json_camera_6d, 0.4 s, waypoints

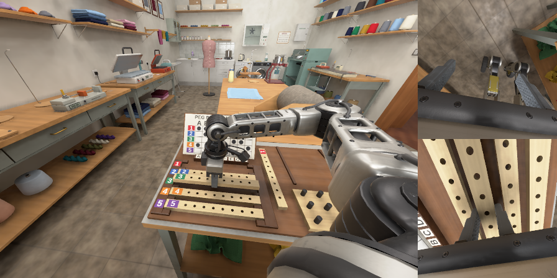R 21 145 491, 0 84 54, -12 54 -83, 28. L -357 207 151, 0 84 55, 81 -32 49, 110. Base. Head -36 33. Camera 438, 0 -84 -55
{"right": {"position": [0.021, 0.145, 0.491], "rotation": [0.993, 0.066, -0.096, -0.116, 0.541, -0.833], "gripper": 0.028}, "left": {"position": [-0.357, 0.207, 0.151], "rotation": [-0.588, -0.442, 0.678, 0.809, -0.321, 0.493], "gripper": 0.110}, "base": [0.000, 0.000, 0.000], "head": [-0.628, 0.577]}

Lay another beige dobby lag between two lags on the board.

{"right": {"position": [0.021, 0.149, 0.494], "rotation": [0.994, 0.064, -0.092, -0.112, 0.543, -0.832], "gripper": 0.000}, "left": {"position": [-0.357, 0.206, 0.151], "rotation": [-0.588, -0.442, 0.678, 0.809, -0.321, 0.493], "gripper": 0.110}, "base": [0.000, 0.000, 0.000], "head": [-0.628, 0.577]}
